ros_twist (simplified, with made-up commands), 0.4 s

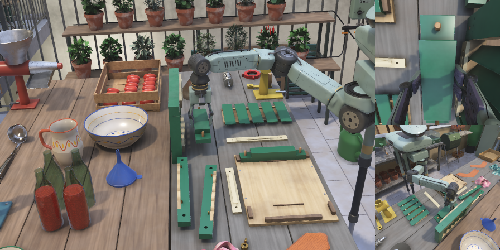R 802 -142 966, 0 0 -100, 100 2 0, 59. Base. Camera 866 1417 1848, 0 -87 -50, -100 3 -5

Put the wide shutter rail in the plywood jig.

twist: {linear: {x: -0.115, y: 0.187, z: 0.057}, angular: {x: -0.01, y: -0.01, z: 0.64}}
gripper: {position: 0.051}
cmd_vel: {linear: {x: 0.000, y: 0.000}, angular: {z: 0.000}}
